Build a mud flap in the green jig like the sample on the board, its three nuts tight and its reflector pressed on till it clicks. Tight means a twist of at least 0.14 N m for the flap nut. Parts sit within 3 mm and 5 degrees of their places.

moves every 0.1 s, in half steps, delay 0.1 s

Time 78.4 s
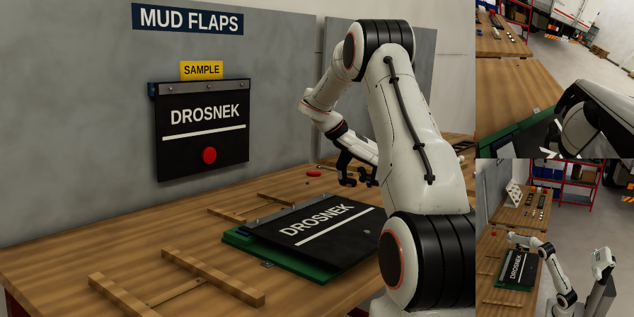C513 R594592550505598521599498484011t525544655i525590657m509562605r486557593l469555585e563497439

B495452501
B494445500
B493439500
B493436501
B493434501
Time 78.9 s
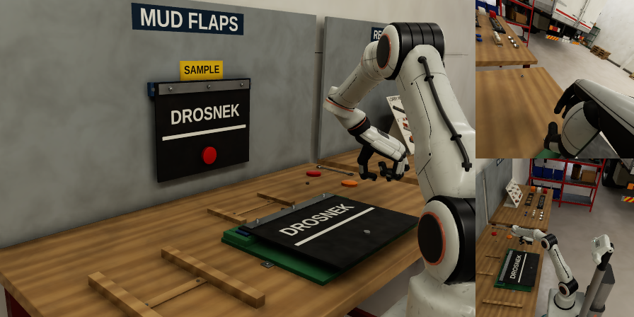C513 R615592567505598521599498485011t525544655i525590657m509562605r486557593l469555585e584497456

B493432500
B493434500
B493437501
B493440501
B494446500
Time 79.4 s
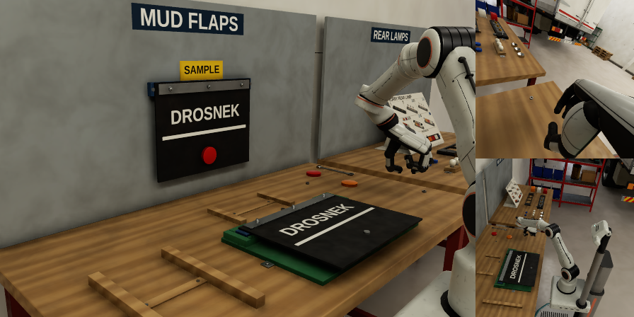C513 R642593590505598521599498485011t525544655i525590657m509562605r486557593l469555585e612497479

B495453500
B496463500
B497472500
B498482500
hold
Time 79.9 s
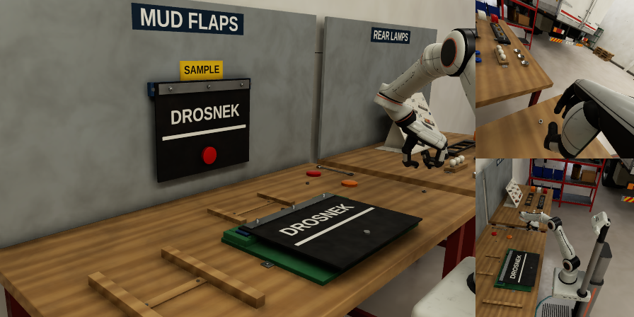C513 R660593605505598521599498485011t525544655i525590657m509562605r486557593l469555585e630497494

hold
hold
hold
hold
hold
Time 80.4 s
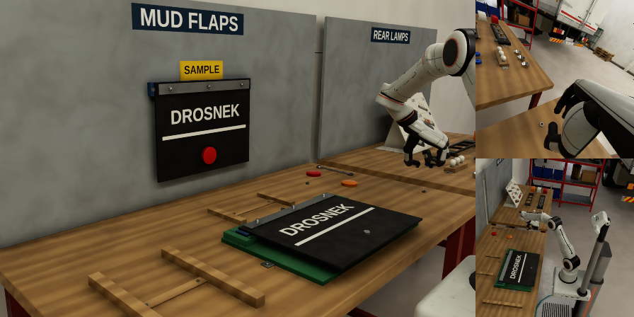C513 R662592606505598521599498485011t525544655i525590657m509562605r486557593l469555585e631497495

hold
R501508498
R504520499
R506540501
R508554500
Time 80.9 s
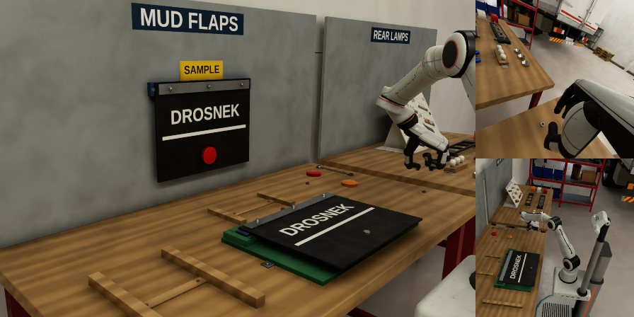C513 R662596607505598521599498485011t525544655i525590657m509562605r486557593l469555585e632498496

R510562500501498498500
R511558501
R508544500
R506526499
R501510498
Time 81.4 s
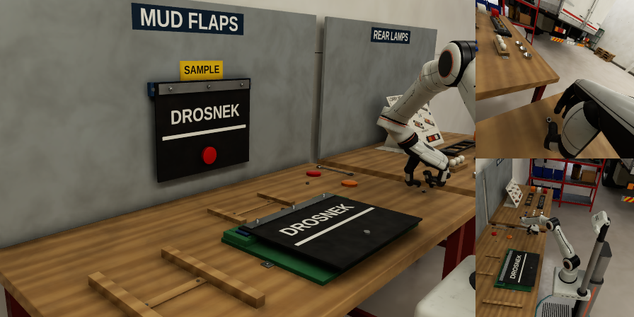C513 R665611607506598521599497486011t525544655i525590657m509562605r486557593l469555585e632503501

hold
hold
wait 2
R501498498
R502498501
R505500503
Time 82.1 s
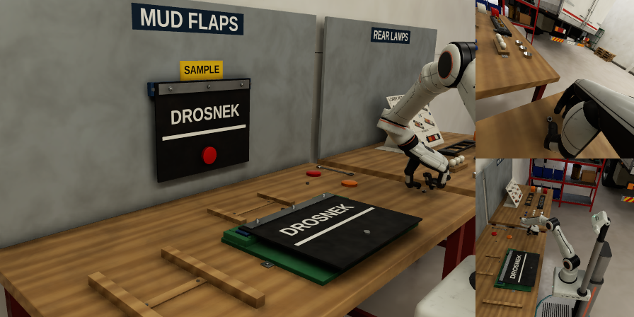C513 R665612608506598521599497486011t525544655i525590657m509562605r486557593l469555585e632504501

R505500505
R505502505500498500500
R503500505
R503500505
R503502503
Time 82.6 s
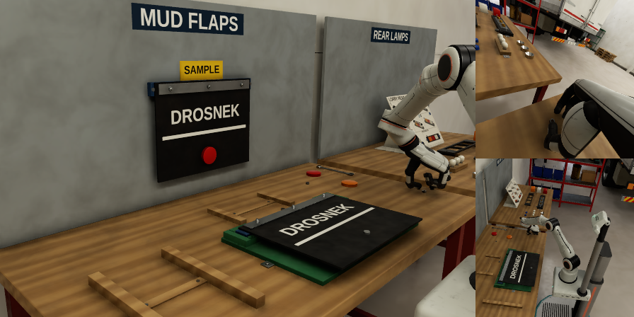C513 R666613610506598521599497487011t525544655i525590657m509562605r486557593l469555585e633505502

R502506501
R501506498
R500506498
R499506496
R499508496
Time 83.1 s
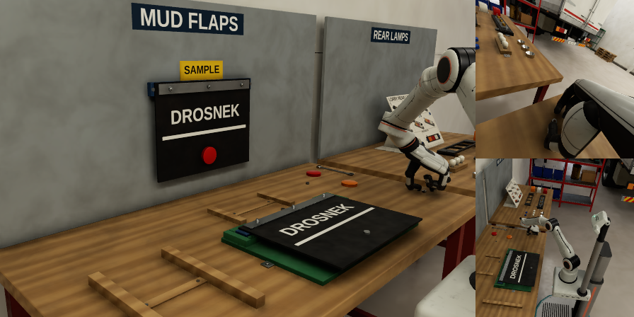C513 R667615610506598521599497487011t525544655i525590657m509562605r486557593l469555585e633507504

R500506498
R500506498
R500498498
R501496496
hold
hold
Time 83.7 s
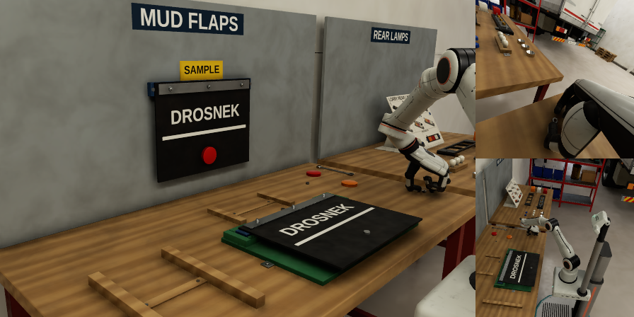C513 R667615610506598521599497487011t524544655i525590657m509562605r486557593l469555585e633507504

R500498498t499500501
hold
Rt500504500i501495500
R500498500t500504500
Rt500504500i500494500
Rt500503500i500494500
Ri500494500
Rt500503500i501494500
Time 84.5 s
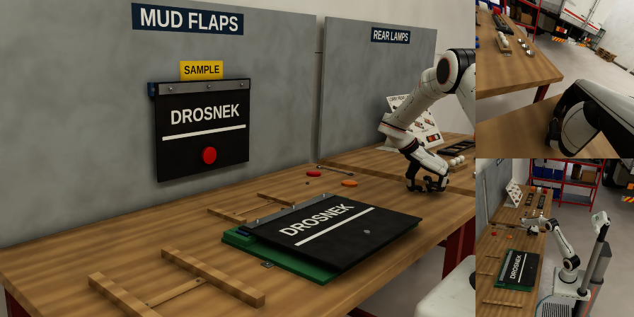C513 R667615610506598521599497487003t524548655i525584657m509562605r486557593l469555585e633507504

Rt500503500i501494499
R500498498t500504500i501494499
Rt500501499i500498498l501500499
Rt501503498i501497497m500500496r500500496l501501496
hold
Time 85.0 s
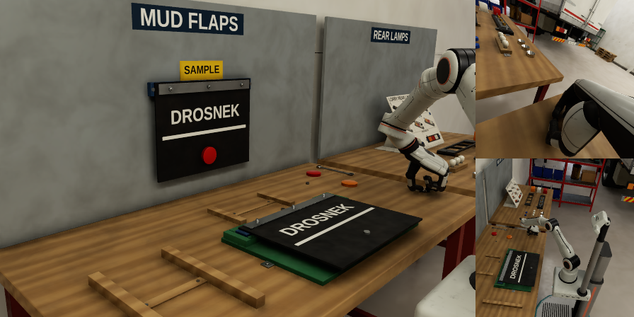C513 R667615611506598521599497487000t524550655i526579658m509562605r486557593l470555584e633507504

R500496498t501504498i501495498m500500495r500500496l501501496
R500494498m500500495r500500496l501501497
R500490498r500501496l500501497
R499486496t500503499i500497499m500500496r500501496l500501497
R495480495m500501497r500501497
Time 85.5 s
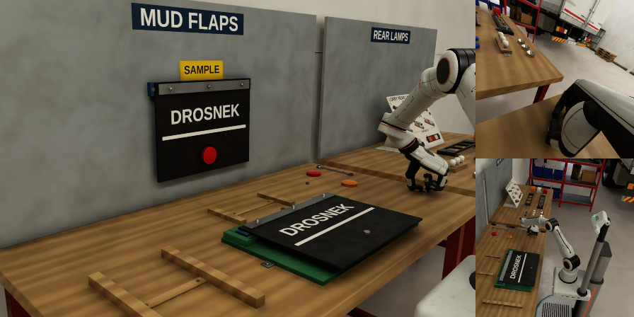C513 R667615611506598521599497487000t525550655i527578657m509562598r486558587l470557578e633507504

R487472489500498500500r500501499
R470466479502492500500m500500501l500499501
R450462465506484501500r500501501
R433462453512478499500
R416464442518470498500
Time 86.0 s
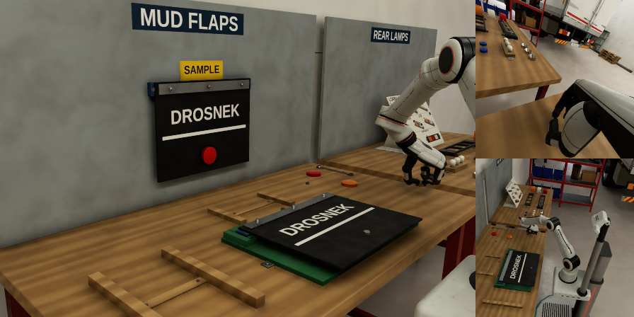C513 R660608607504597524600497493000t525550655i526578657m509562596r486559585l469557577e631499497

R406470435520464497500
R398474430524462496500t500504498m500500499r499500499l501501499
R398480428526460496500t500505498i500496498m500501498r499500498
R393484425526458496500m500501497r500501497l500501498
R394488427522458497500t501505498m500501497l500501498
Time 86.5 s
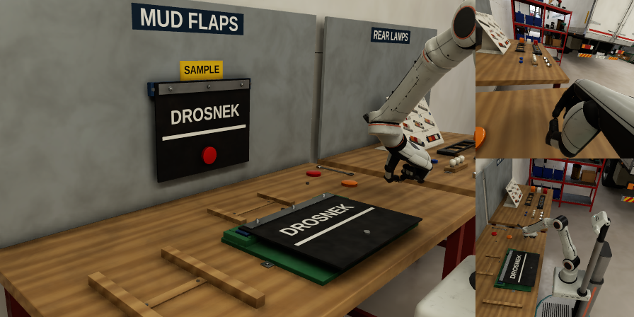C513 R635600591497590544596491525000t524550655i526578657m509562595r486559585l470558577e626482472

R395490431514458497500r500501498
R395492433509458496500l501500499
R397492435505458497500
R395492435501456496500
R394492438497456495500
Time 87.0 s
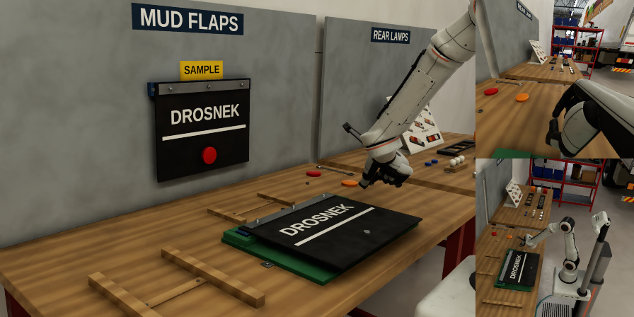C513 R605596573482584552580481558000t525550655i526578657m509563592r486560582l469558574e625475455

R395494441492456494500
R393494442485456491500
R396496445481456488500
R395496450478456485500
R397500451475456483500
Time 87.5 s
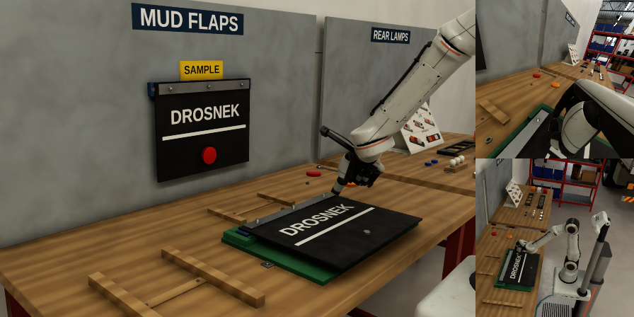C513 R576596555472590535549482585000t525550655i526578657m509563592r486560582l469558574e627473445

R400502453476458485500
R411506458481464488500
R425506465485470491500
R444508473488478495500
R465506484493486498500
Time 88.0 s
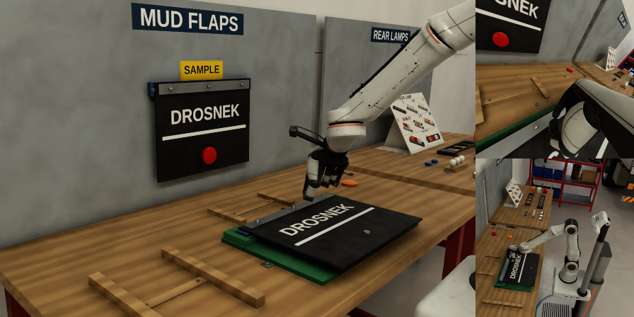C513 R551598541478597509515495599000t525550655i526578657m509563592r486560582l469558574e623473445

R484504494
R493502498t501504498m500500499
Rt500503499i500497499m500500501r500500501l500500501
Rm500499502r500499502l501499502
R502498501m500499503
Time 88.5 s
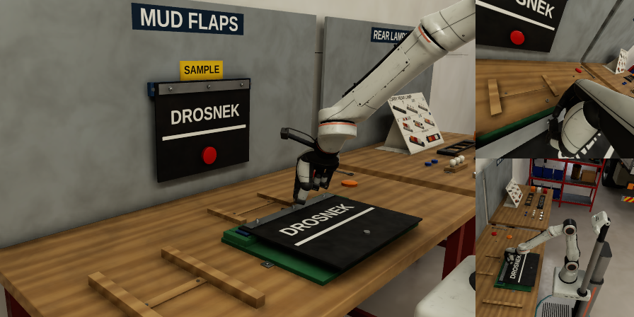C513 R546599538479598505509497600000t525550655i526578657m509563592r486560582l469558575e621474446

Rm500499503r500499502l501499502
hold
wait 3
R502500501
hold
hold
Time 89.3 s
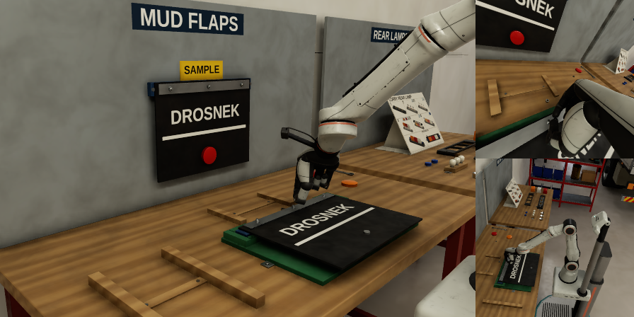C513 R546599538478598504509497600000t524550655i526579658m509562595r486559585l470557577e621474447

hold
Rt501504498i501496498
R498500500500498502500t501505498i501495497m500501499r500501499l500501499
R496502501501498504500m500501497r499501497l500501498
R494504499499500504500m500501497l500501497
R492502500499500504500m500501497r500501497
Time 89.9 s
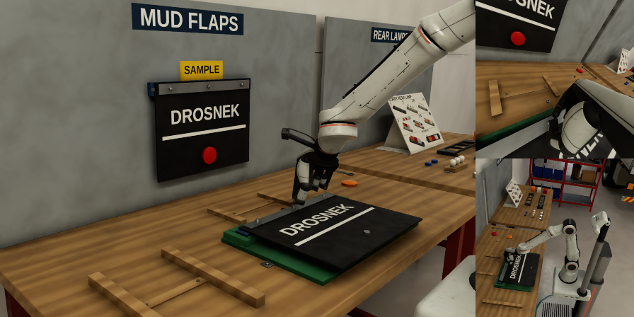C513 R545600539477597504509498600000t525550655i526578657m509563593r486560583l469558576e621474447

R492502500501500506500
R494504501
R496504499501500504500
R496504501
R500504500
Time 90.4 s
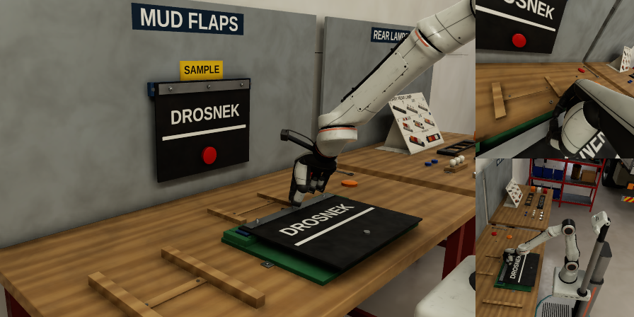C513 R543601539473596505509497600000t525550655i526578657m509564591r486560581l469558574e620474448

R502504500
R502504500
R502506500
R502506500
R502504500
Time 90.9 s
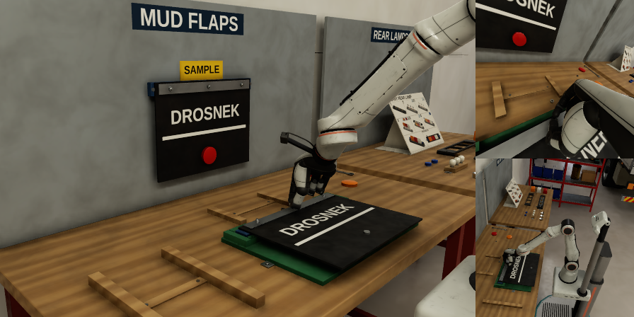C513 R542603539473596505509497600000t525550655i526578657m509564591r486560581l469558574e619475449

R502504500
Rt501506498i501495498m500500499r499501499l500501499
R502498500
Rt501508497i501494497m500500499r500501498
Rm500500499l501500499
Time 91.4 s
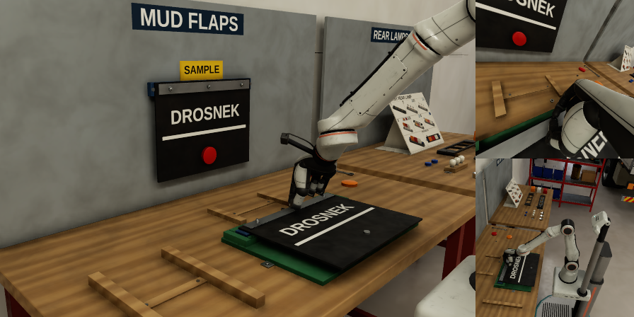C513 R543603539473596505509497600000t525550655i526578657m509564590r485561581l469559573e619475449

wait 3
Rt501507497i501494497m500501499
R500500500500512498500t501506497i501495498
R500502500498526492500m500500501r499500500
R498504500495534489500t501507497m500499501
R498506500495538487500t501508496i501494497
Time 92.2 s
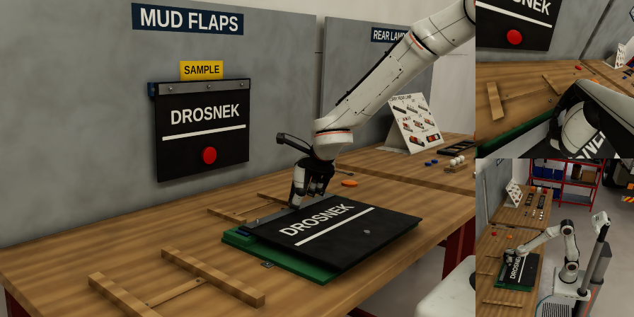C513 R543603539476597507518497598000t525550655i526578657m509564589r486561580l469559572e617475450

R498506500495538489500t501509496
R499504502493536489500i501492496m500500499
R499504502491536490500t502510496
R499506502491538490500t503511495i502491495
R499504502491536490500
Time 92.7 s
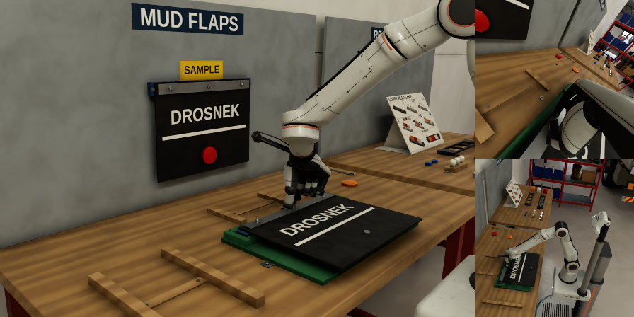C513 R543603539488599508550499587000t524550655i526578657m509564589r485561580l469559572e606479454

R500504502491536490500
R501504504489536490500
R501504504490538492500
R501506504493548496500
R503504503496560499500
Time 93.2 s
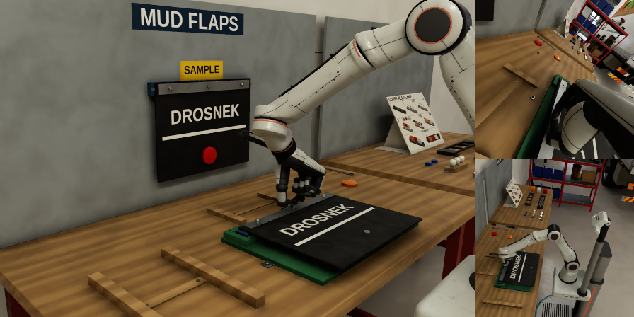C513 R543603539499600502576500565000t524550655i526578657m509564589r485561580l469559572e595487461

R502504501498566500500
R502504501498568500500
R504504501498570500500
R504504501498570500500
R504504501498570500500
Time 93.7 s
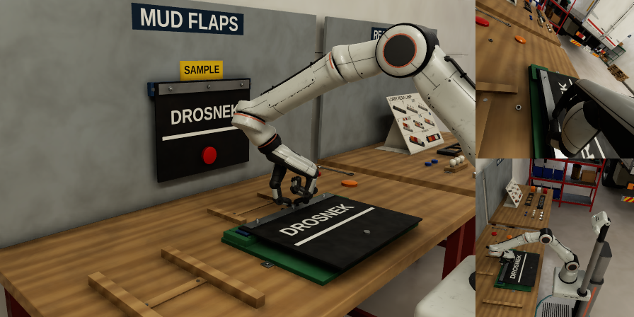C513 R544603539500600501600500510000t524550655i526578657m509564589r485561580l469559572e586498471

R504504501498570500500
R502502501498570500500
R502502501499568502500
R504504501499570502500
R504502499500570502500
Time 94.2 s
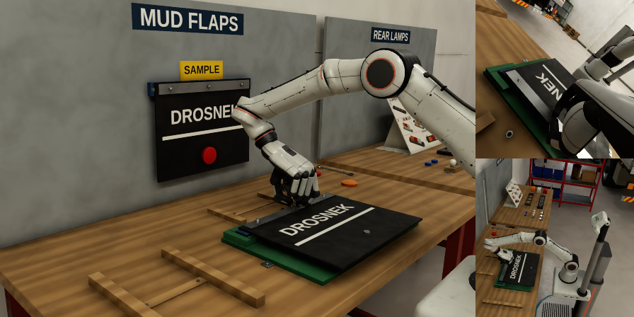C513 R544603538500600500585500448000t524551655i526579657m509564589r485561580l469559572e584508483

R502502500500570502500
R502502500499570502500
R502502501499570502500
R502502501499570502500
R502502501499552502500
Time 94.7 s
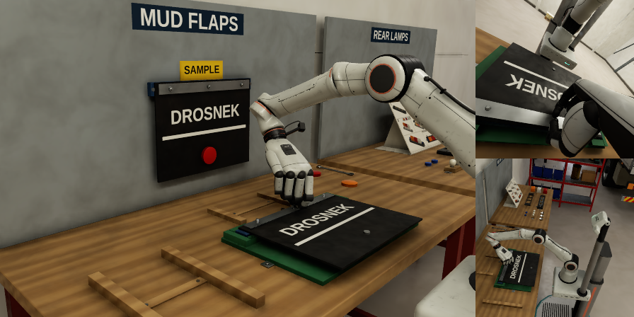C513 R544603538501600500536500407000t524551654i526579657m509564589r485561580l469559572e589510490

hold
R502500501500506502500
hold
hold
R502496501
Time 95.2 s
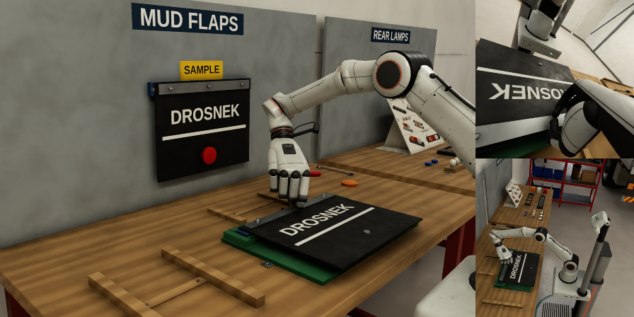C513 R544603538500600499513499401000t524551654i526579657m509564589r485561580l469559572e593509491

hold
R502496501
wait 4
R502498500
hold
hold
hold
R502496500500484502500t502506497i501494497
R502496501502464501500t500501500i500499500
R502496500502446500500t500499500i500501500l500500501
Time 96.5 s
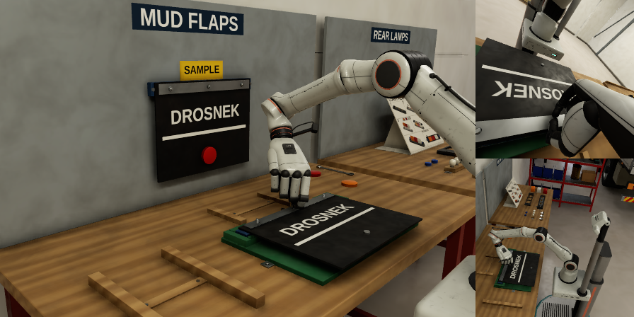C513 R544603538499600500522500402000t525551655i526579658m509564589r485561580l469559572e592509490

R502496500502430500500t499498500i500502500l500500501
R501498498501412498500t500497500i500503500l501500500
R501498496501396498500i499505499m500499505r500499502l501498503
R501500496501390498500t499500500i499503499m500499508r501495505l501498504
R501500498503388495500t499501500m500499508r500497508
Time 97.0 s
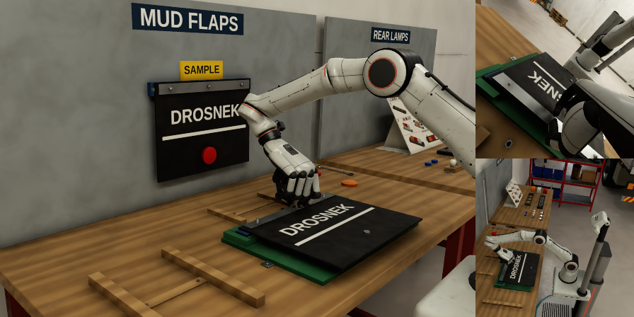C513 R544603538498600500584502446003t525548655i526584657m509563592r485560581l469558574e586508484

R502498500503390495500m499500508r500500506l501498507
R502498500503388497500m500500503r500501505l501499506
R504498501504386499500m500500503r500500503l501499503
R504496499504388499500t500502499m500500503r500499502l500500501
R502498500504392499500t500503499
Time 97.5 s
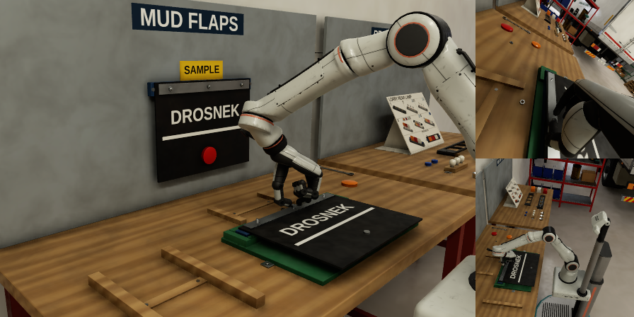C513 R544603538499600499584501555004t524548655i525584657m509562601r486557590l470556582e594488463

R502500500504392499500r500500501
R502500500504396499500
R504498501502400500500t500503499
R502498501502410501500t500503499
R504498499503424503500
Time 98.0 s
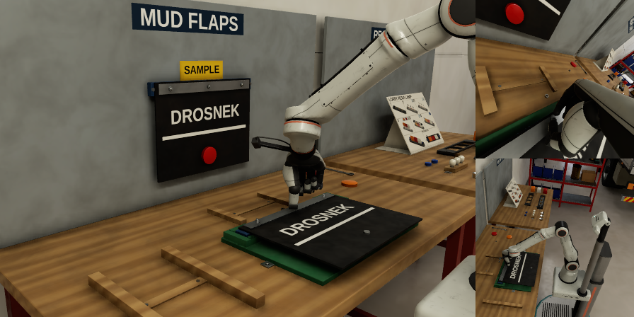C513 R544603539501600500512500599003t525548655i525585657m509562603r486557591l469556582e608479454

R504500499500432502500t500504499
R502500501500444502500
R503498503501470504500
R502498501
Rt499502499
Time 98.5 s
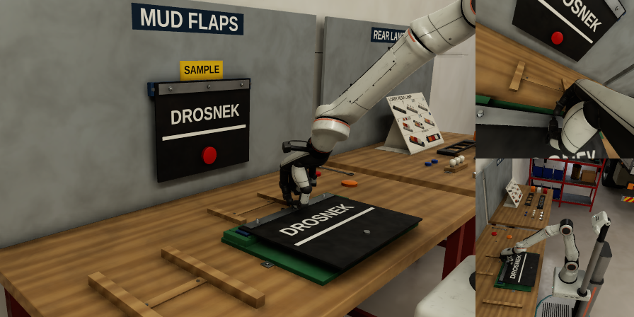C513 R544603539500600500465500594002t525550655i525585657m509562603r486557591l469556582e618476451

hold
hold
R502500501500500500500
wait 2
R502500501500504500500t499500500i501495500m500500503r500500503l501500502
R502498501500510500500t500499500i501494499
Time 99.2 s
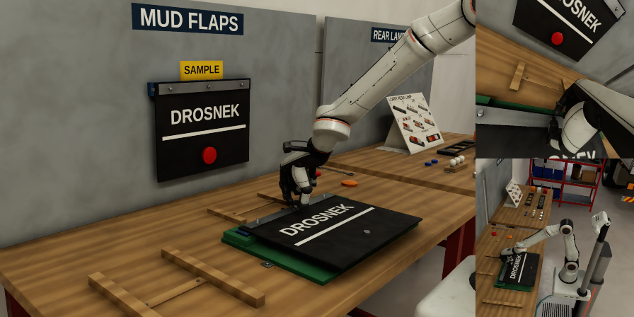C513 R544603539500600501466499594002t524550654i525584657m509562603r486557591l469556582e618475451

R502500500499514502500i500494499l501500502
R502500500499518502500i500495500
R502500500500522500500i500495500
R501498498500528500500t500501500i500500499
R501500498500540500500t501505498i501498497m500500498r500500498l500500499
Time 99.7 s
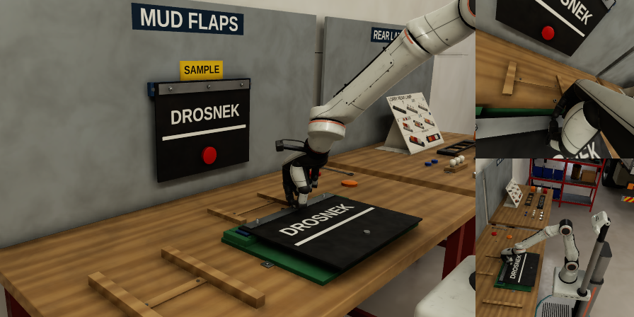C513 R544603539499600500481499598000t524548655i526577657m509562605r486557594l470555585e616476451

R501500498500552500500m500500496r500500496l500501497
R500500498498572500500t501505499i500496499m500500496r500500496l500500496
R500500498498588499500t501506498m500500496r500500496l501501496
R500500498498598499500i501495498m500500496r500501496l501501497
R497502497498604499500t502507497i501495497m500500496r500501496l500501497
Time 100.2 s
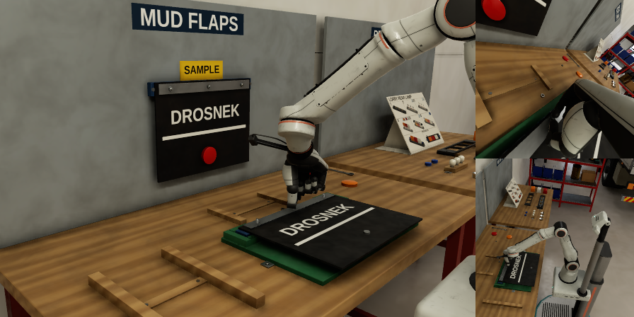C513 R544603539498600501553500585000t524549655i526578657m509562599r486558588l470557579e603482457

R498502499498606499500t502508497i501494497m500500496r500501497l500501497
R498502499498610500500i501493496m500501496r500501497
R498502499496610501500
R498502499496610501500t502508496i502491495m500501497r499501497l500500498
R498502500496612501500
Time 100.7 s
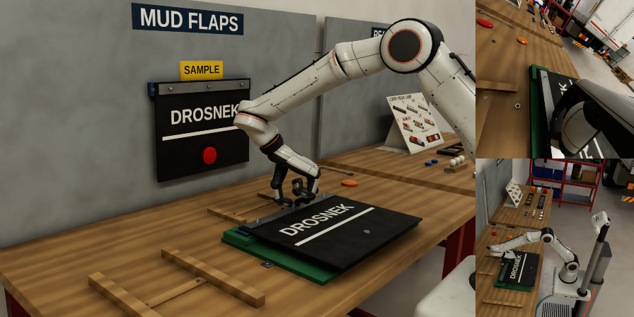C513 R544603538499600502600501509000t524550655i526578657m509563594r486559584l470558576e588495468

R498502500497612503500t502509496i502490495m500500498r499501497l500501498
R499502502497610503500
R499502502497612503500t501510495i502489494m500500498r500501498l501501498
R499502504497608505500
R501502504497604505500m500501498r500501498l500501499
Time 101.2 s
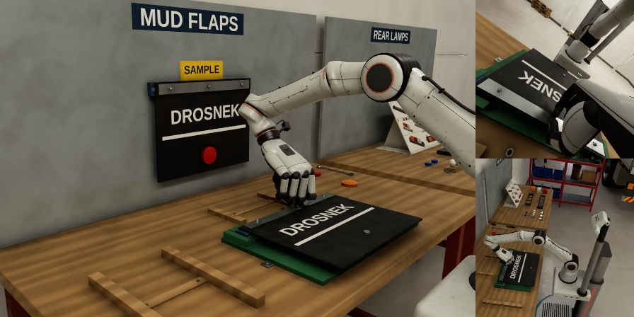C513 R543603537501600501550501413000t524551655i526579657m510563591r486560581l469559573e587511488

R501502504499584504500
R501502504499544504500
hold
hold
R502498500500500500500
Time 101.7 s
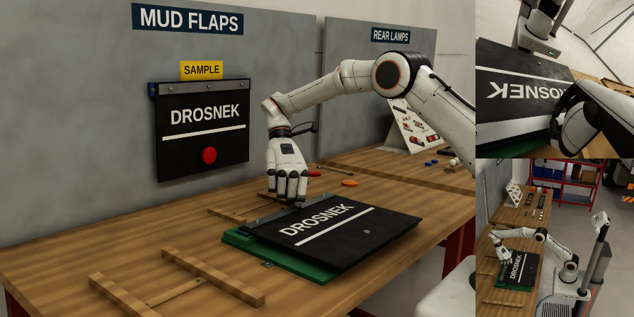C513 R542603537500600500514500401000t524550654i526578657m510564590r486561580l468560573e592509490

hold
hold
hold
R502500501500484502500t501509496i501490495m500500499
R505502503500466502500t501504498i501495498
R505502503500446502500t500499500i501500500m500500501
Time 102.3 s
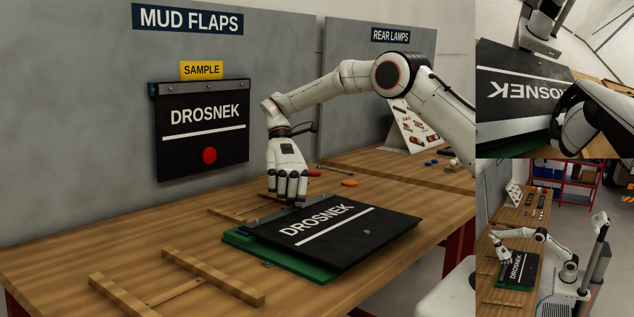C513 R542603537500600500518500402000t525550655i526578657m510564589r486561580l468560573e592509490

R504502501502428500500i500501500m500500501
R504500501501410498500t500497500i500502500
R502500500501396498500t500497500i500502500
R501500498503388497500t500499500i500502500
R503498497503388497500t500501500
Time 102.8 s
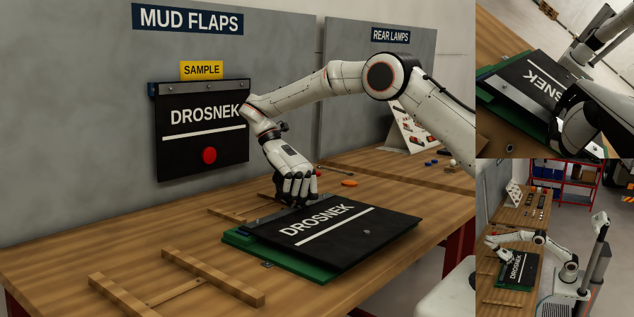C513 R543604538498600500578502437003t525548654i526581657m510564590r486561580l468560573e585509484

R504496499503386495500i499502499m500499502r500499502l500499502
R502496501503388497500m500499507r501496504l500500504
R502496501503386497500m499499508r500498508l501497507
R502496501503386497500m499500509l501498504
R502496500504388499500t500501500m500500503r500500504l500499502
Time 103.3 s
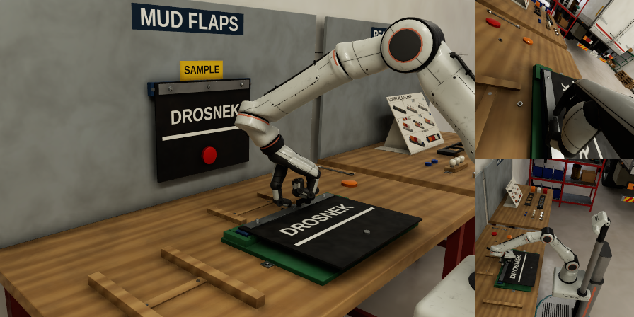C513 R544604538499600500593501536003t525549655i525584657m509563596r486557584l468559577e590492467

R502498500502392500500m500500503r500500503l501500502
R504498499502396500500m500500503r500500503
R504498499502400501500r500500503l501500502
R504498499502410501500t499502500m500500502l500499502
R502496500502422501500
